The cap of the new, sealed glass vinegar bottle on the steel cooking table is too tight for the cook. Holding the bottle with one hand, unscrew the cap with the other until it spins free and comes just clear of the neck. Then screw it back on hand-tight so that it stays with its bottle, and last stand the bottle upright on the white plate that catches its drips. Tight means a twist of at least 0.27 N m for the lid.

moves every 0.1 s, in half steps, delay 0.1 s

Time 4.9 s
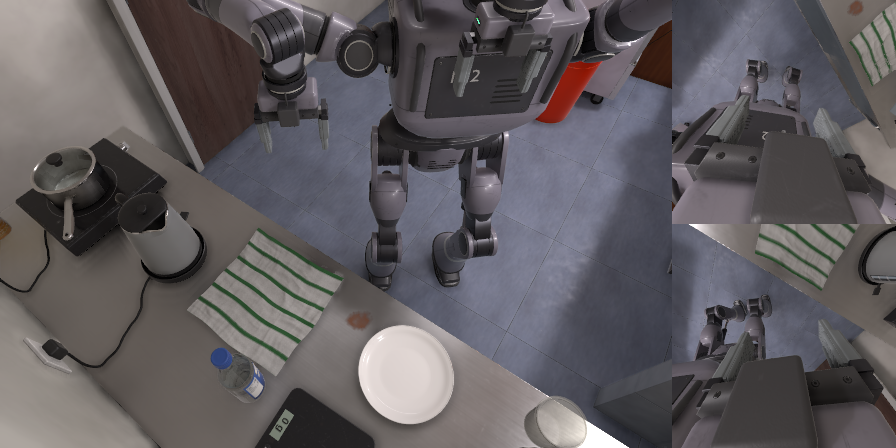C556 R474636389500600500400500496094e435593449 L555609390499600499400499496094e626568401

hold
Re493514493
Re484538479
Re480550472
Re483548469
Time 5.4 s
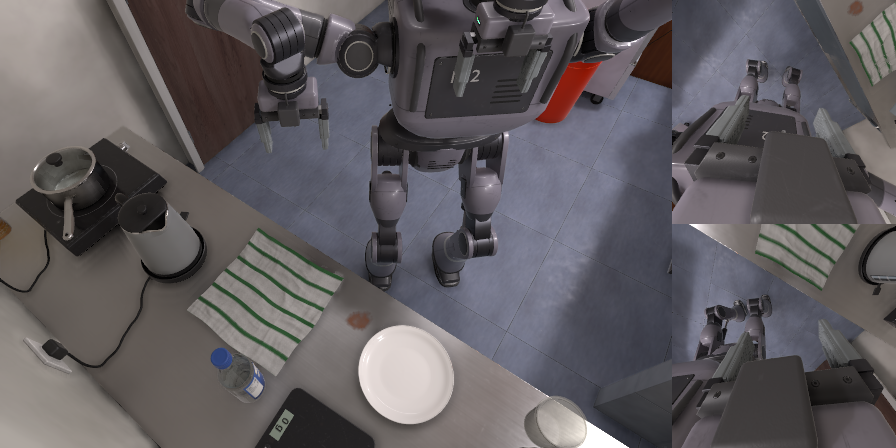C556 R474636389500600500400500496094e434597447 L555609390499600499400499496094e626568401

Re487544471
Re493536474
Re494532478
Re495526483
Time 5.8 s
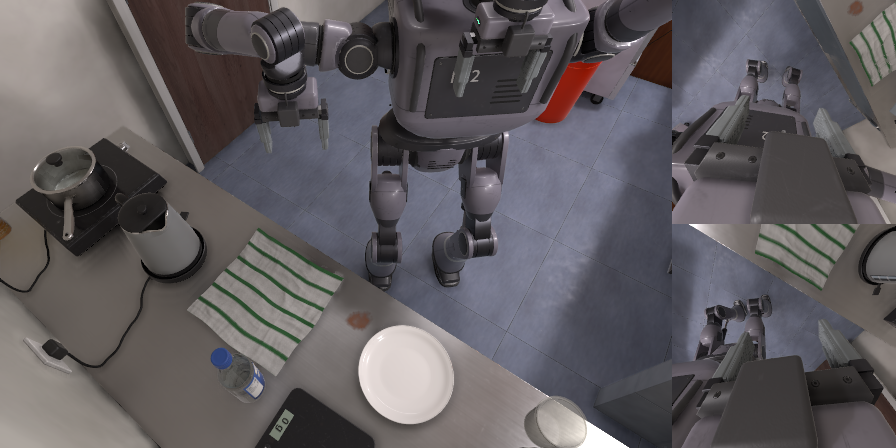C556 R474636389500600500400500496094e430609440 L555609390499600499400499496094e626568401

R497506494497500500500
R495514488494500500500
R487526474486500499500
R481538458476500500500
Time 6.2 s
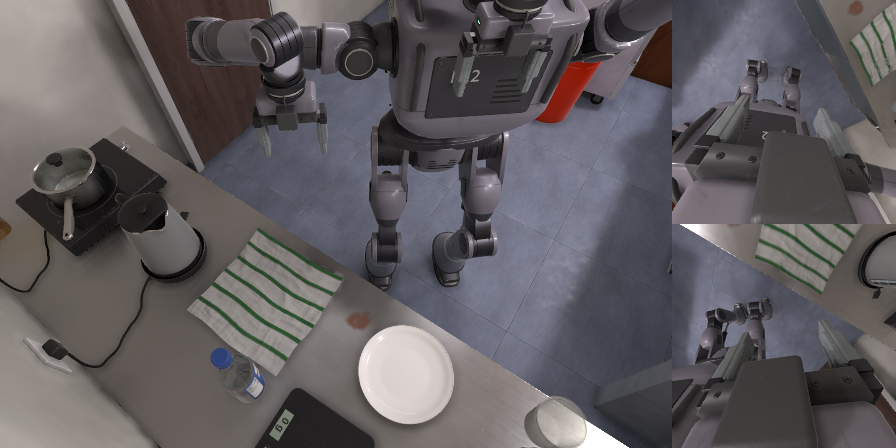C556 R472639386500600495400500496094e429616438 L555609391499600499400499496094e626568401

R475550445469502498500
R471556438465502500500e506618495
R469558436463502501500e511606515
R467558436463500501500e514592533
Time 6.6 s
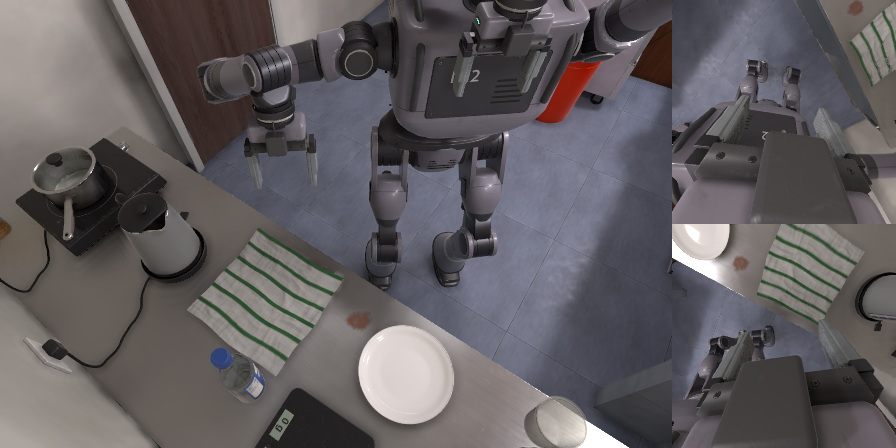C556 R467649374501596473400500497094e430634437 L555609390499600499400499496094e626568401

R465558437462500499500e523590538
R465558437460502501500
R467558433460502501500
R468558432463500501500
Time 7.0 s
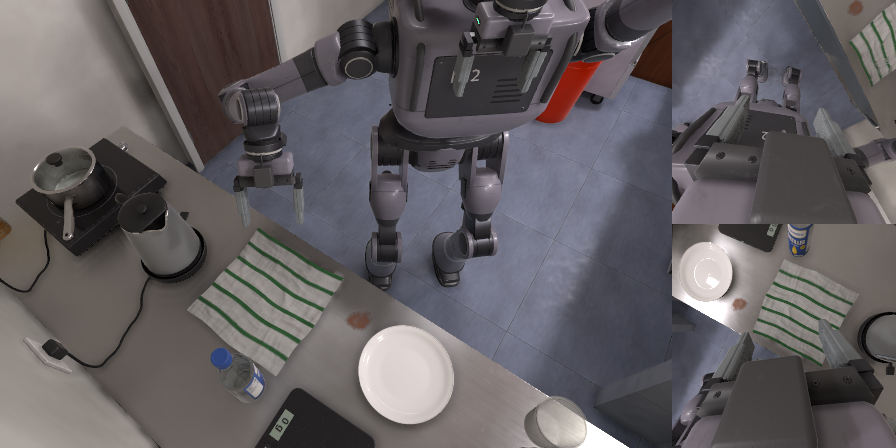C556 R458663358501582443400500498094e437658446 L555609390499600499400499496094e626568401

R470558430464500502500
R470558428466500501500e529544523
R470560422467500500500
R470562416467500500500e519528494
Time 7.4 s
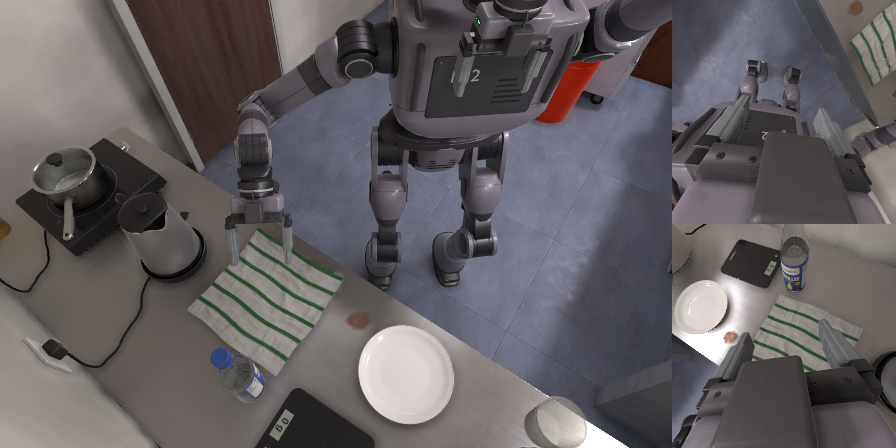C556 R452674345501568426400500498094e442667450 L555609390499600499400499496094e626568401

R473560414469500501500e505510485
R473560414470500500500e496494474
R474554421472500498500e493490466
R475548431473500500500e495492461
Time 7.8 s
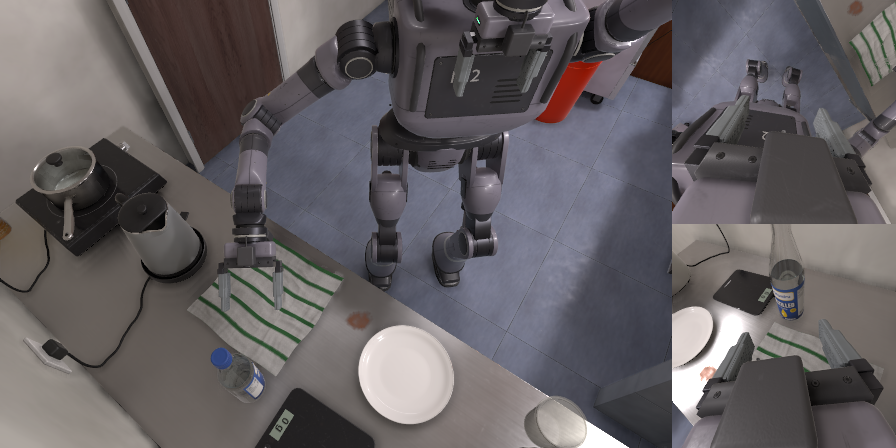C556 R446687326501549413400500499094e444669446 L555608391499600499400499496094e626568401

R481536449482500500500e493490466
R486520467487500501500e493488474
R492508483e495490486
R496504496e497496494
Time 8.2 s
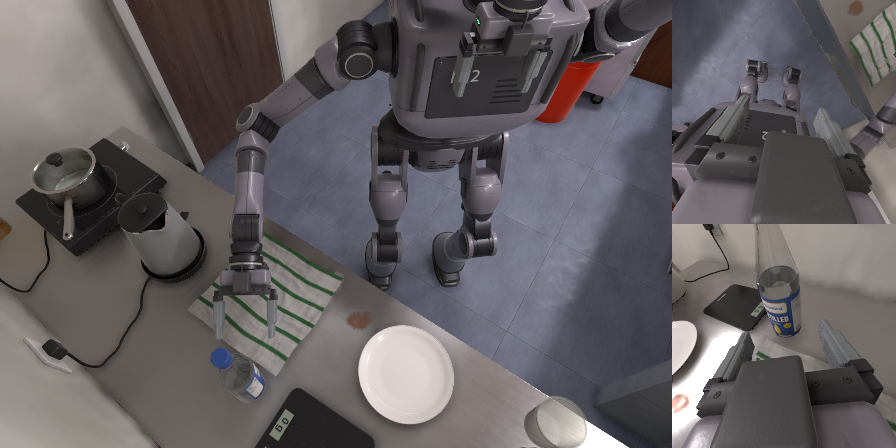C556 R443694316501538407400500499094e442667438 L555608390499600499400499496094e626568401

Re499498499
hold
hold
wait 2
R500500492
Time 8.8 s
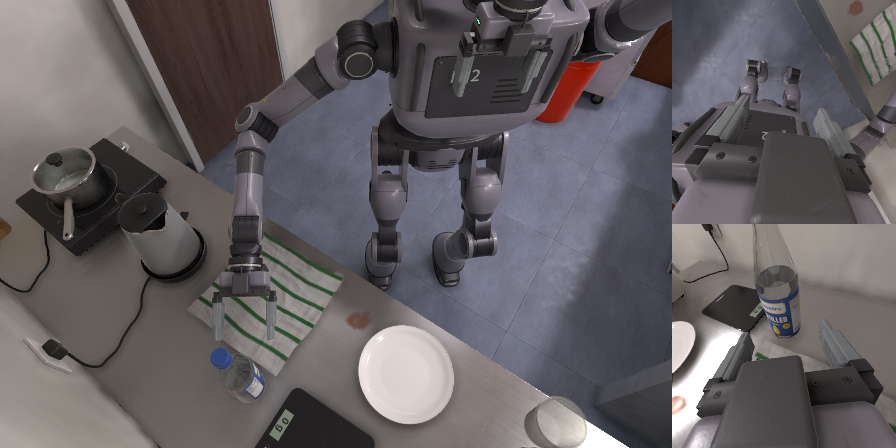C556 R442695316501538407400500499094e442667438 L555609390499600499400499496094e626568401

R500500482e497494481
R502500466e496488466
R503500452e500484452
R502502442e502480439
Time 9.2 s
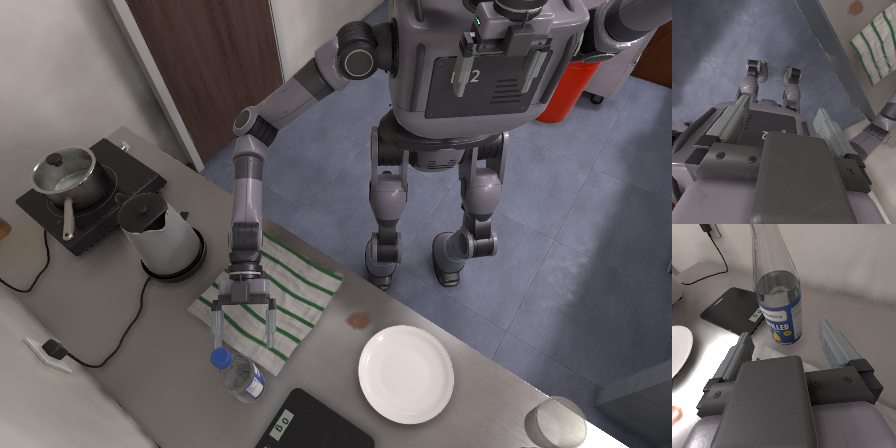C556 R443695310501538407400500499094e442666434 L555609390499600499400499496094e626568401

R502502436e504476432
R502502439e508474434
R501500448e510476442
R502500463e509482459
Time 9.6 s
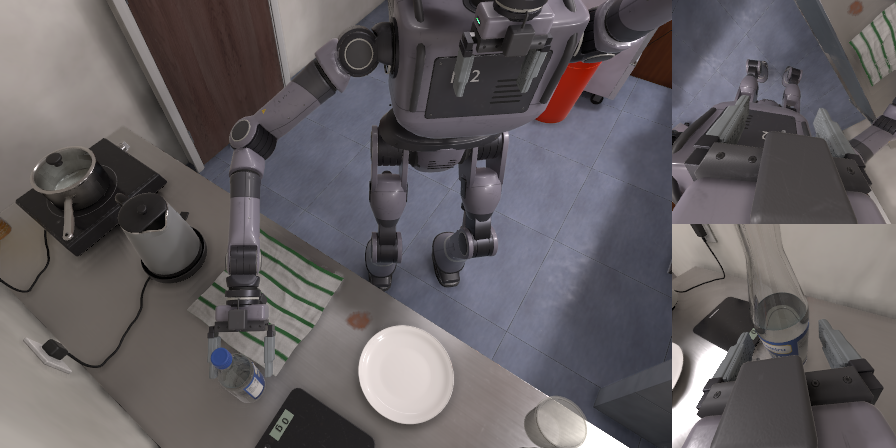C556 R443695296500538407400500500094e444660417 L555608390499600499400499496094e626568401

R501500477e504486475
hold
R499500499
hold
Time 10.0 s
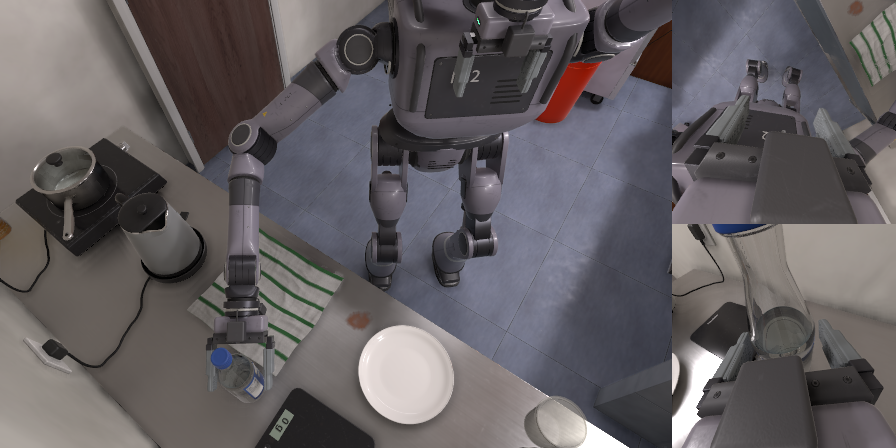C556 R443696293501538407400500500094e444658413 L555609390499600499400499496094e626568401

hold
R500500500
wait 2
R500500500499500501460
R500500500499500501460
R501500501500500500460
R500500500500500500460
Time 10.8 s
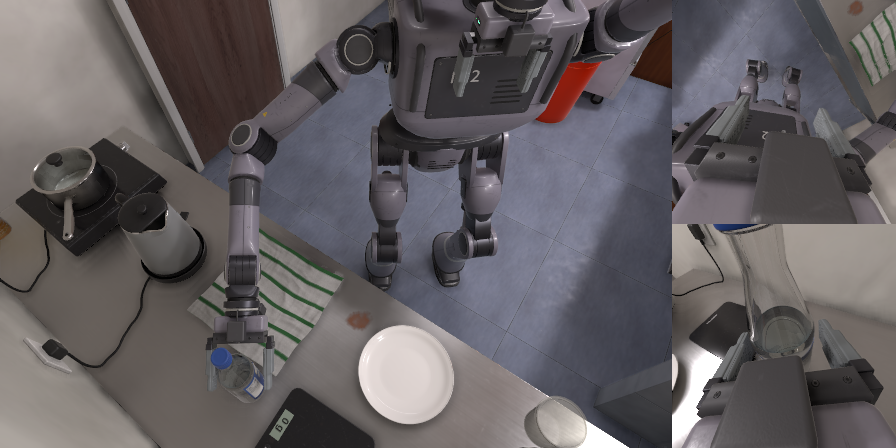C556 R443696293500537407400500500088e444658413 L555609390499600499400499496094e626568401

R501500499500500500460
R500500500500500500490
R500498500500500500490
R500494500500500500490
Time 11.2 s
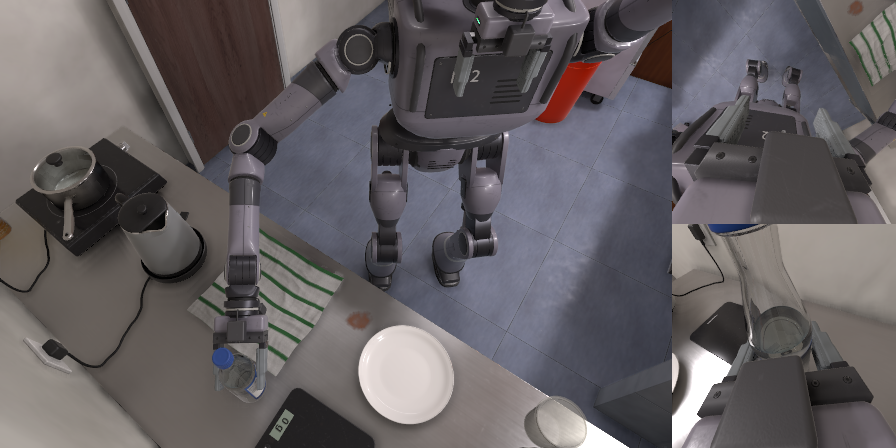C556 R443695293500537407400500500067e444658414 L555609390499600499400499496094e626568401

R500482500
R499468499e487476501
R499454499e483466499
R499448499e484468501
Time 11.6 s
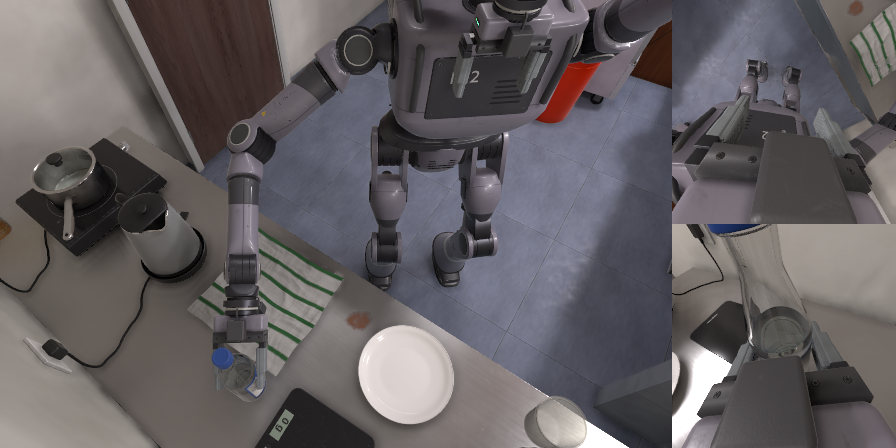C556 R443694293500539408400500500067e443656414 L555609390499600499400499496094e626568401

R501458501e489478502
R500468500e491482502
R501480501
hold
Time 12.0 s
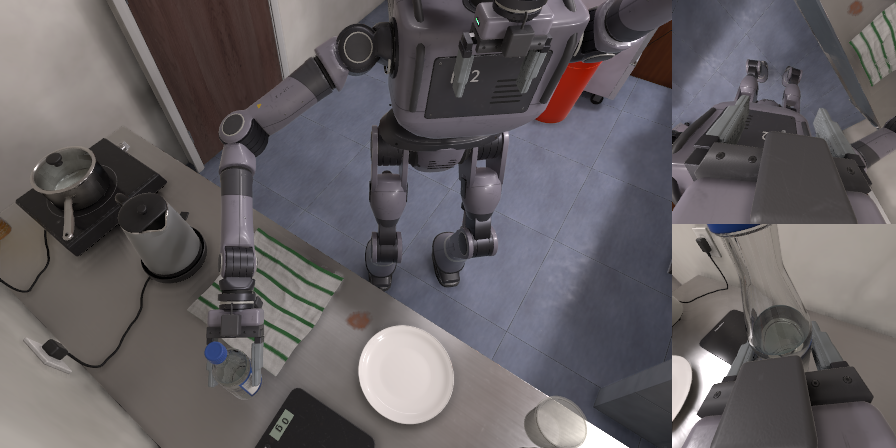C556 R443687293500538407400500500067e441651414 L555609390499600499400499496094e626568401

hold
hold
hold
hold
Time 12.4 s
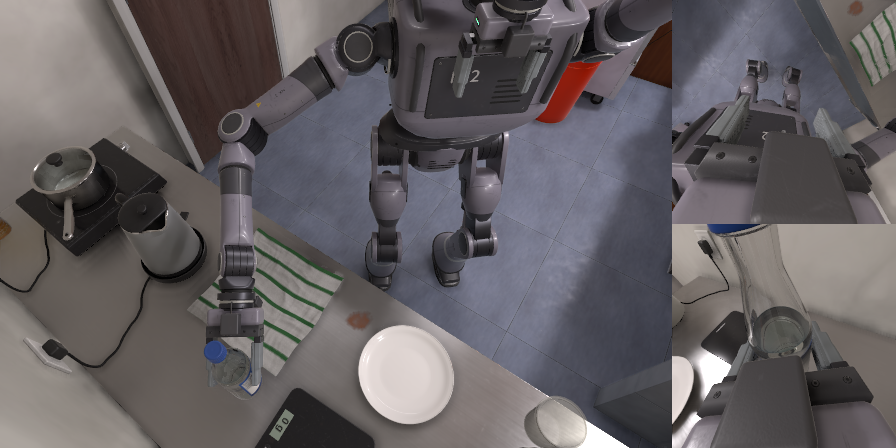C556 R443686293501538407400500499067e440651414 L555609390499600499400499496094e626568401

R501492501
R501490501
hold
hold
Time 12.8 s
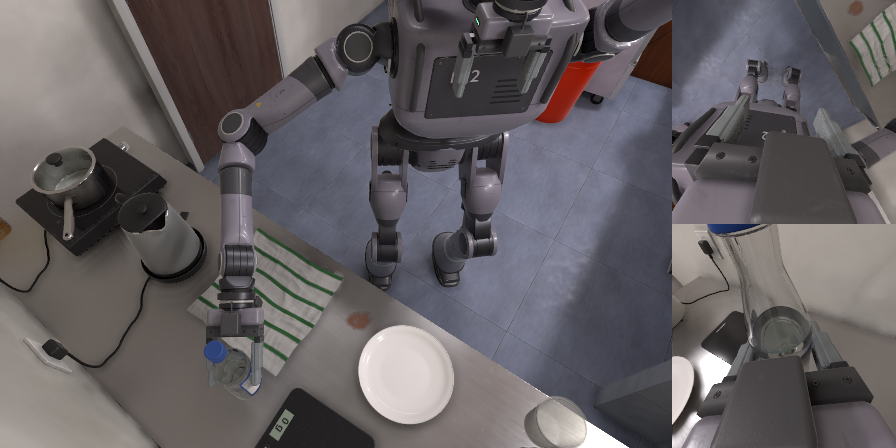C556 R443686293501538407400500499067e440651414 L555609390499600499400499496094e626568401

hold
R510494508499498501500 L500504497500502500471
R525494515499496501500 L499508493500506500500
R547494525500490500500 L497516484500510500500
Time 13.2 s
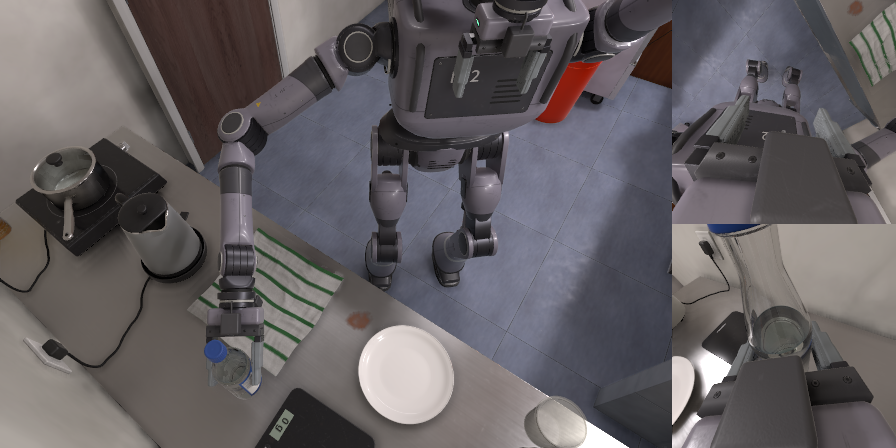C556 R443685293501537407400500499067e440651415 L555609390499600499400499497094e626568401

R566494535499486499500 L496522477500512500500
R584494543499484499500 L495528470500516500500
R594496547500482500500 L493530466500518500500
R598494549500482500500 L493532466500520500500
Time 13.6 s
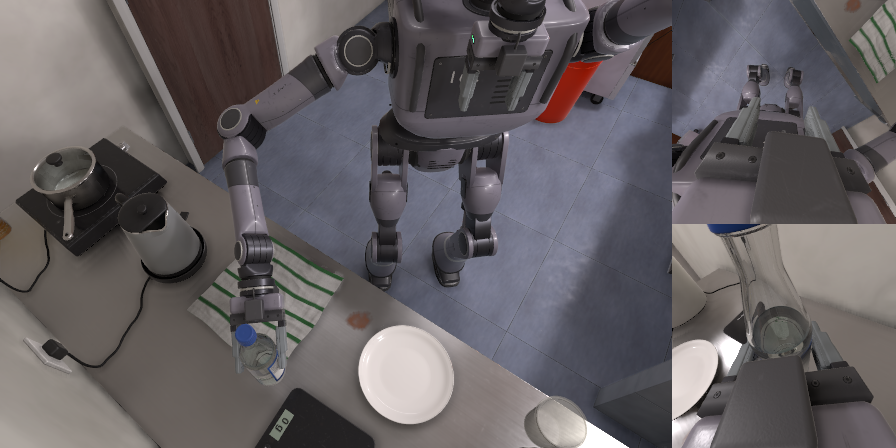C556 R460685302511538408401500488067e438653422 L554615384500600500400500508065e624573396

R599494551499482499500 L492532467499520501500
R601494552497480500500 L491532466499520501500
R601494552497480500500 L492532464500520500500
R602494551499480499500 L492532464500518500500
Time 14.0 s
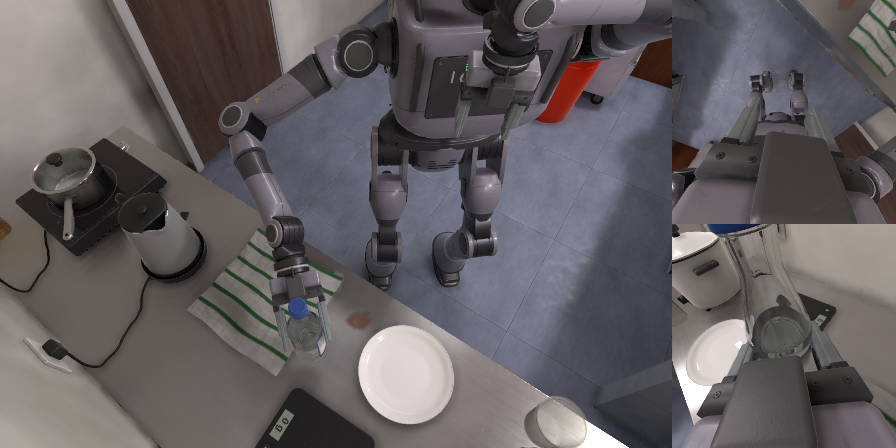C556 R481685313524537410403500474067e438656427 L552622376499600500403500523065e621579391

R601494552500480500500 L491532466500518500500
R602496554500480500500 L491532466500520500500
R601496552499480499500 L493532466500520500500e485520489
R599496551499480499500 L493532466499520501500
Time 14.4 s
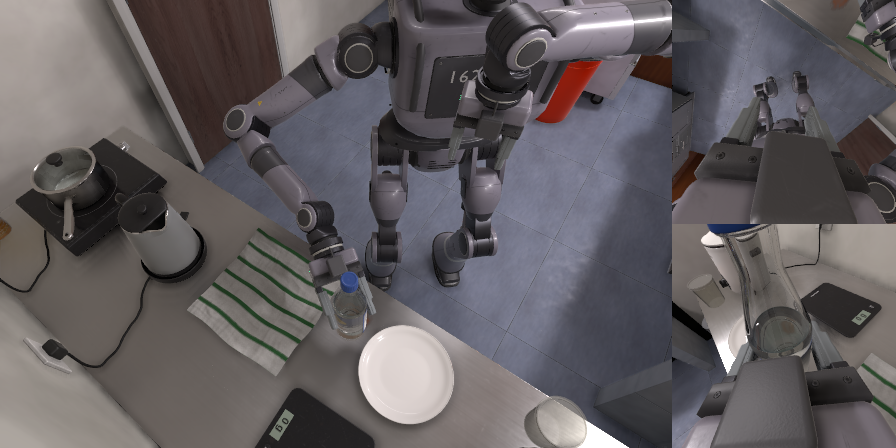C556 R500685322535538414408500462067e439659428 L550628368500600500407500536065e618583388

R599494553500480500500 L491530466499520501500
R599492553500480500500 L491532466500518500500
R598494552499480499500 L491532466500518500500
R598494552499480499500 L493528468500518500500
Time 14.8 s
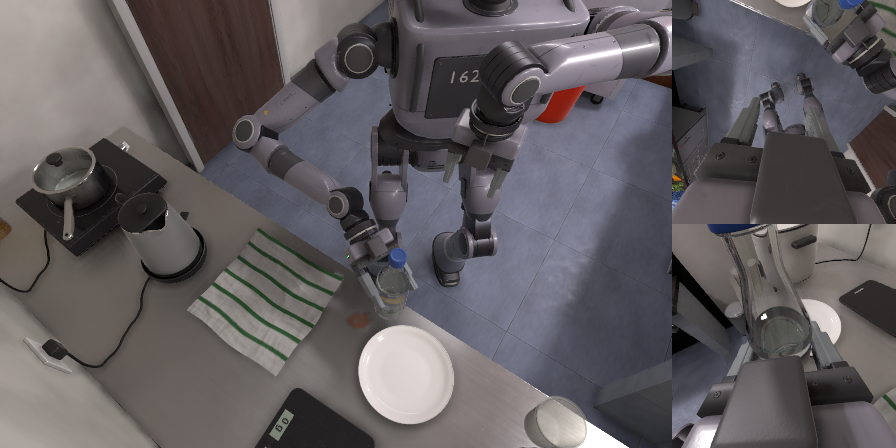C556 R522685334547538421414500449067e444665426 L548635360500600500413500549065e615588386

R596496553500480500500 L494524473500514500500
R587494549500482500500 L495516480499510501500
R573494542499486499500 L496510490499506501500
R551494530499490499500 L499504496
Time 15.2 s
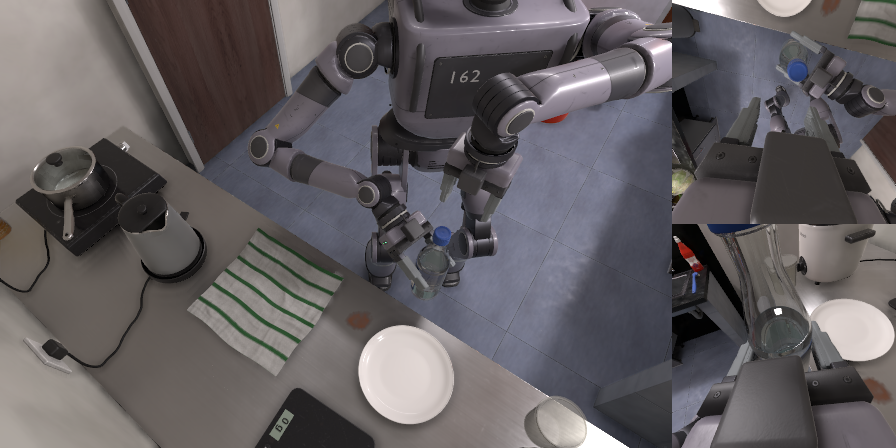C556 R543685344558538428422500437067e451674423 L546641354500600501419499559065e611593384

R531496520501494499500
R514496509500496500500
hold
hold
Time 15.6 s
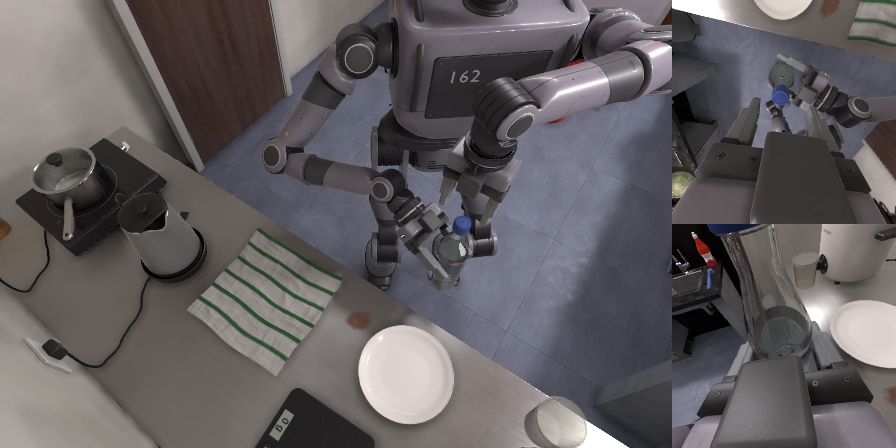C556 R551685349562538431426500433067e457679424 L546641353500600500420500559065e611594384

hold
hold
hold
hold
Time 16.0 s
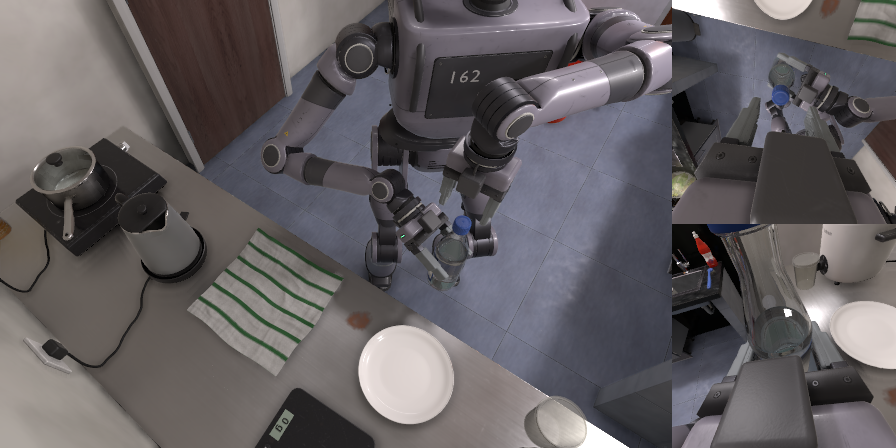C556 R550685349562538431426500433067e457679424 L546641353500600500419500559065e611594384

hold
hold
R501498501
hold
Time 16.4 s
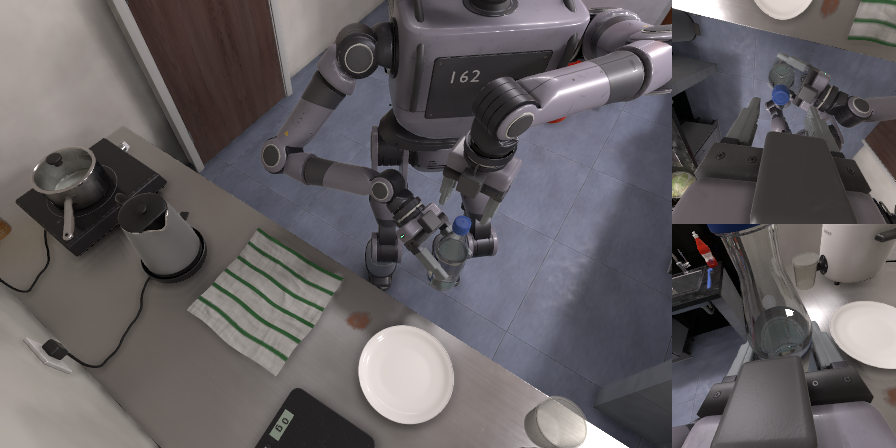C556 R550685349562538431426500433067e457679424 L546641353500600500419500559065e611594384

hold
R499494501
hold
hold
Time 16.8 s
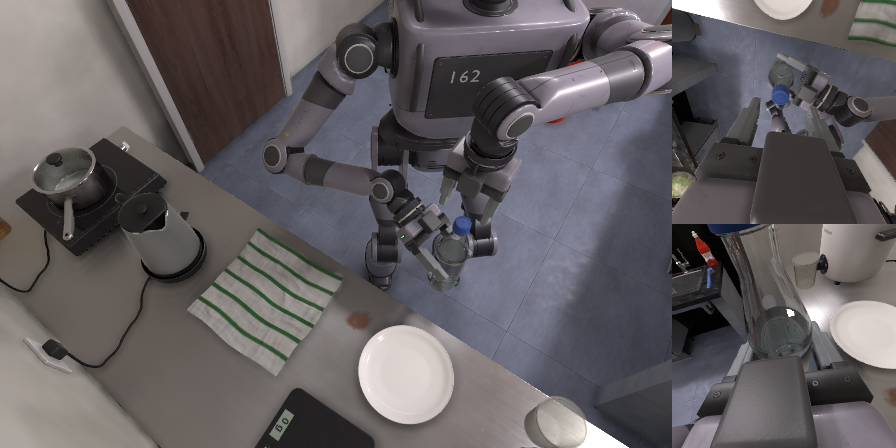C556 R551686349562538431426500433067e457679424 L546641353500600500419500559065e611594384

L500504500
L501510499
L504520499
L506528497
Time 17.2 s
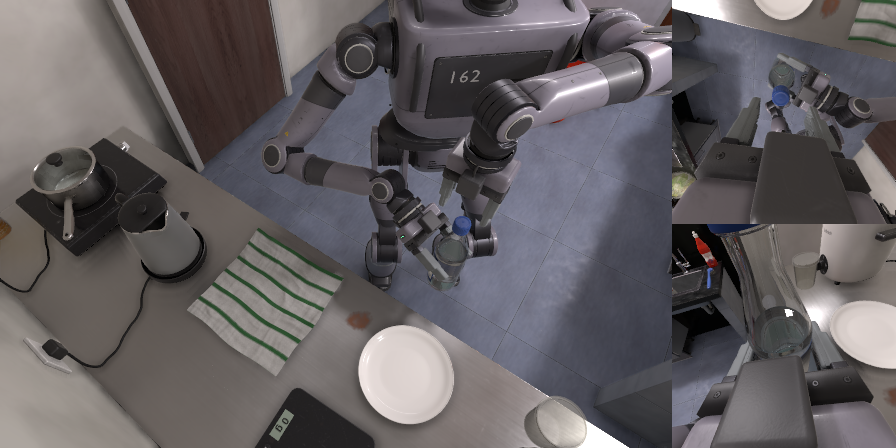C556 R550686349562538431426500433067e457679424 L546643353500600500419500559065e612595383

L504534496
L503538497
L503534500
L501526501
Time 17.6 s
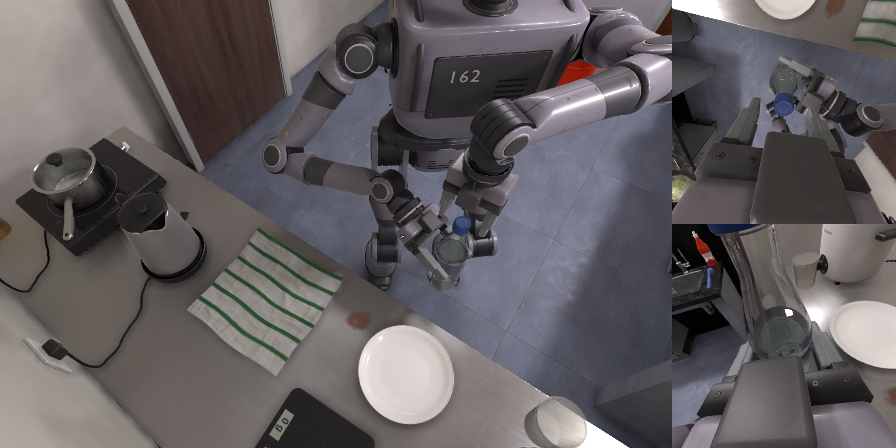C556 R550686349562538431426500433067e457679424 L547650352500600500419500559065e613597382

L500518503
L499510501
hold
L500500500
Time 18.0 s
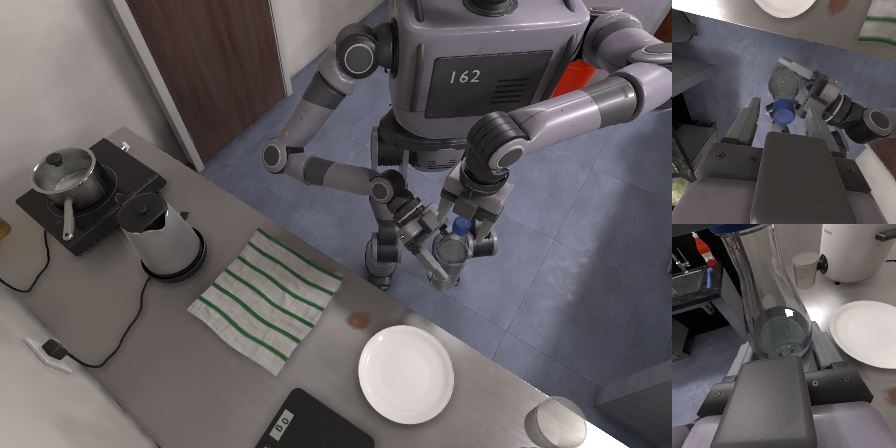C556 R550686349562538431426500433067e457679424 L547654352500600500419499559065e613599381

hold
hold
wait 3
L501500501500502500460
L501500501500502500460
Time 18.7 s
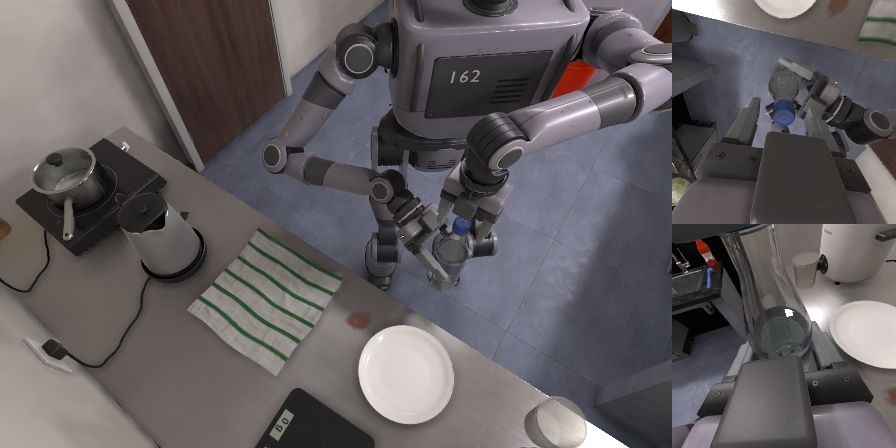C556 R550686349562538431426500433067e457679424 L547654352500600500420500559065e613599381

L500498500500500500460
L500498500
hold
L501500501499500499462
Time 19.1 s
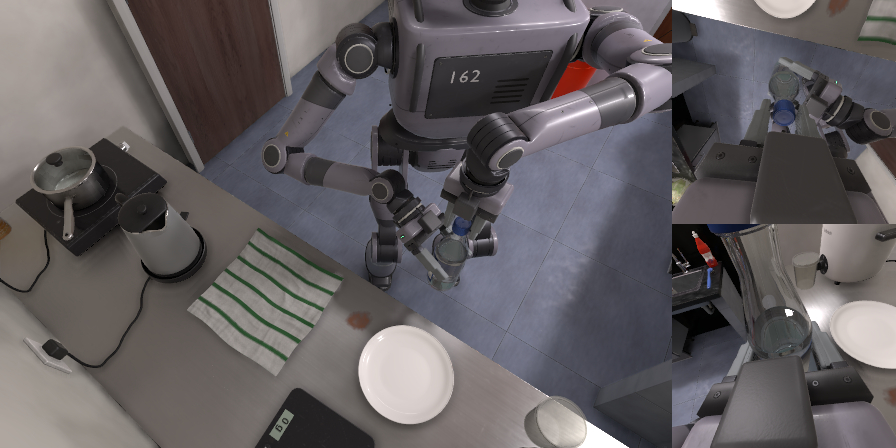C556 R550686349562538431426500433067e457679424 L547654352500600500420499560030e613599381

hold
hold
L500500500500500500500
hold
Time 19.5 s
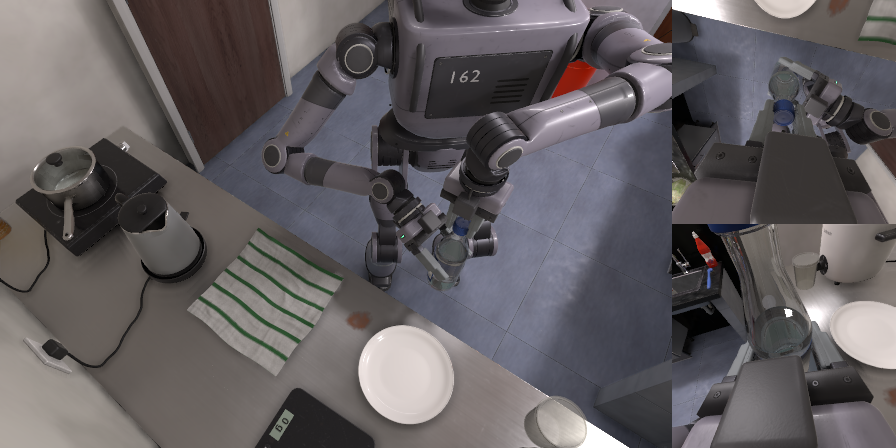C556 R551686349562538431426500433067e457679424 L547654352500600500420500560030e613599381

L501500501500494500500
L500500503499482499500
L499500501499466499500
L500500500499448499500e497488505
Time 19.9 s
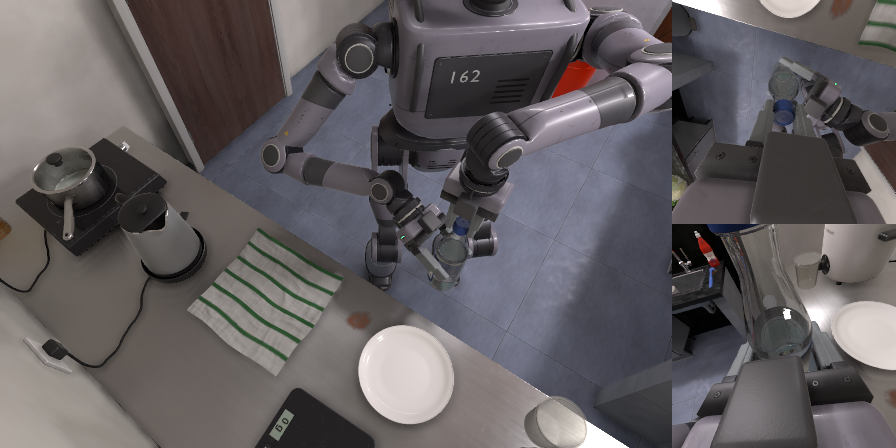C556 R551686349563538432427500432067e457679424 L547654352500600500415500553030e613599381

L501498501500426500500
L501498501499406499500
L501500501500394497500
L501500501500392497500e492482510
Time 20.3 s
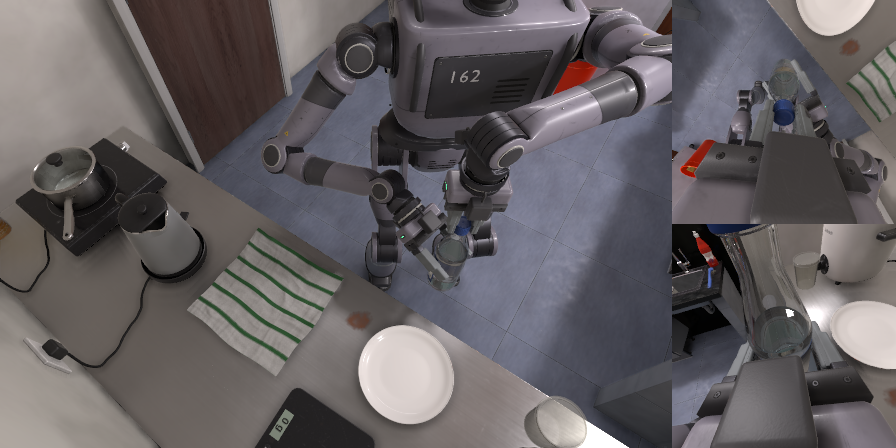C556 R551686349562538432426500433067e457679424 L547654352499600500401499486030e613596383

L503500500500392497500
L503498503500392497500
L503498503500392497500e489480512
L503498503502392496500
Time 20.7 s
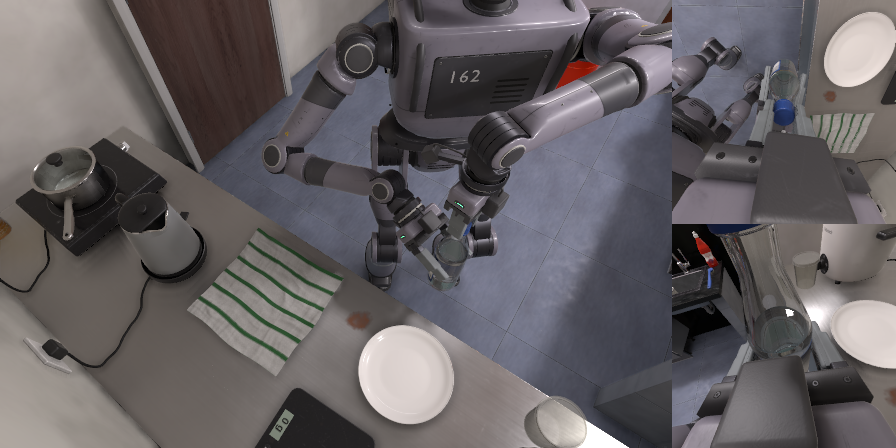C556 R551686349562538432426500433067e457679424 L547654352498600499443499418030e612592385

L503500503502394496500
L503500503502394496500
L501500504503392497500e482480516
L501498504503392497500
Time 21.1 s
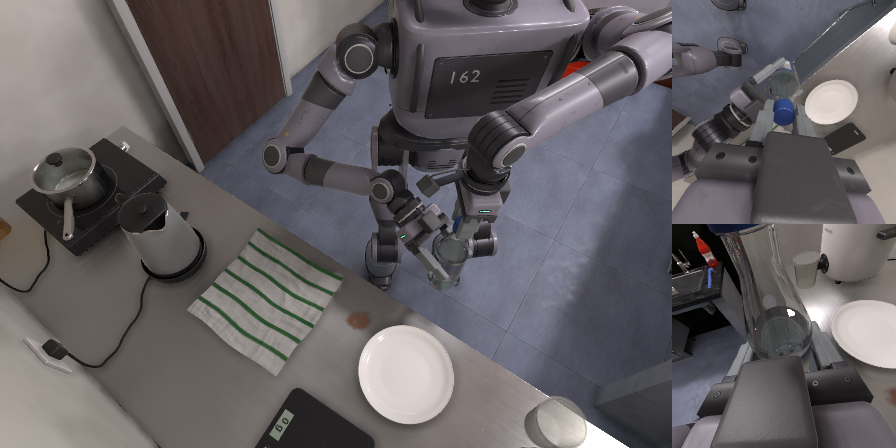C556 R551686349562538432426500433067e457679424 L547654352499600499520499402030e610588388

L500498506503392497500e488492508
L501500504503392497500
L501500504503394497500e496504498
R500494500499502499500 L500500506503394497500
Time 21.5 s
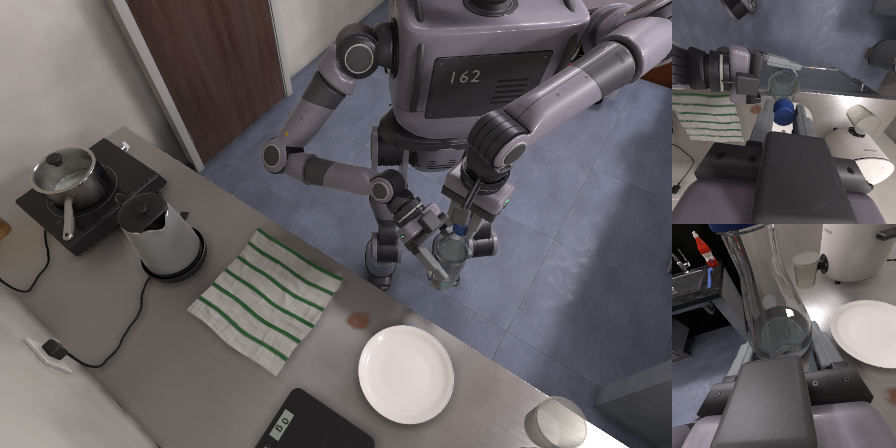C556 R551686349562538432426500433067e457679424 L547654352500600498585500448030e608586389

R500496500 L500500506504392499500e497504497
L500500506503392500500e503510492
L498500504503398500500
L498500504503406500500e497502500
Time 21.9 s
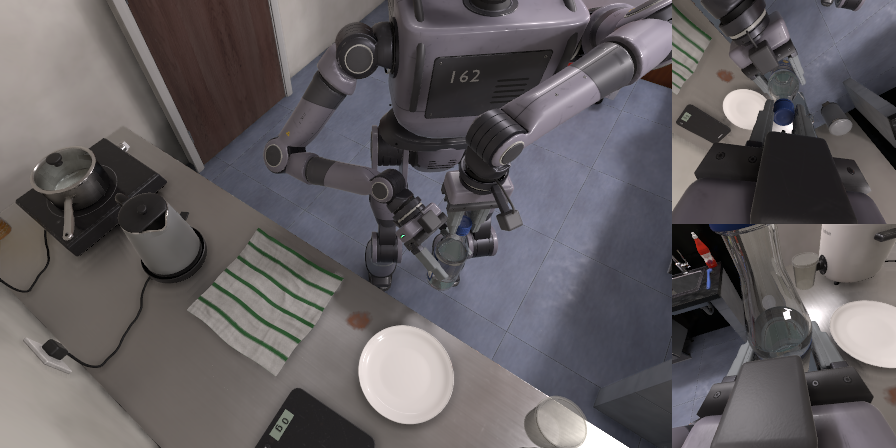C556 R550686349562538431426499433067e458680425 L547654352500600499599500516030e608586389

L498498504503422500500e502504496
L498500504501444501500
L500500503501464501500
L498500504
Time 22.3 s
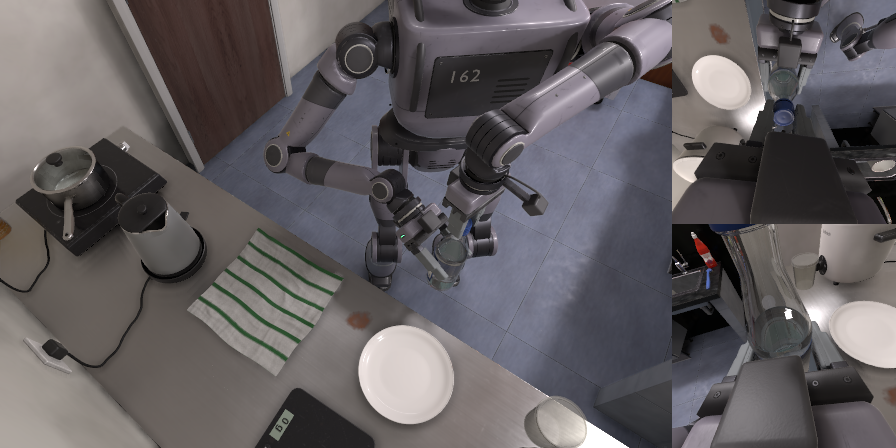C556 R550686349562537431426499433067e458680425 L547654352501600499576500565030e608586389

hold
hold
L497500503501476501500e504506496
L497498503501450501500
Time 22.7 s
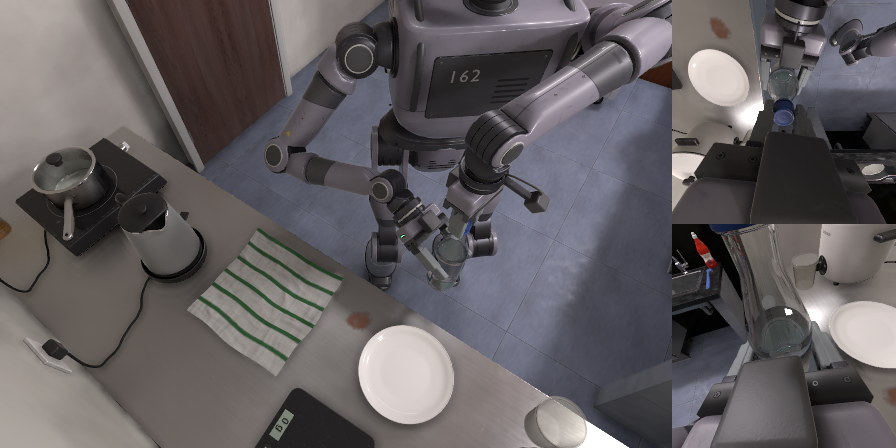C556 R550686349562537431426499433067e458680425 L547654352501600499570500572030e608586389

L499498501501440501500e503504497
L499496501501442501500e507508493
L501488501500462500500
L501480501500484500500
